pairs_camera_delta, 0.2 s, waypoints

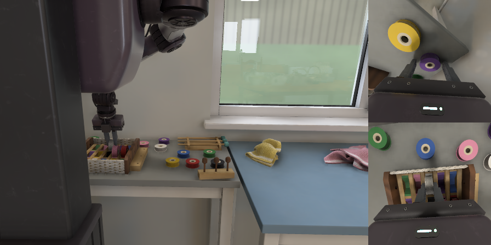R -294 81 1043, 0 85 52, 100 1 -1, 18. L -529 75 1177, 29 86 41, -49 -24 84, 68. Camera 411, 1 -96 -27

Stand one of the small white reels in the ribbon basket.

R: position x=-1 y=+1 z=+0 rotation rx=-0.1 ry=-0.1 rz=+0.1 grip=+15 | L: position x=-1 y=+1 z=+0 grip=-40
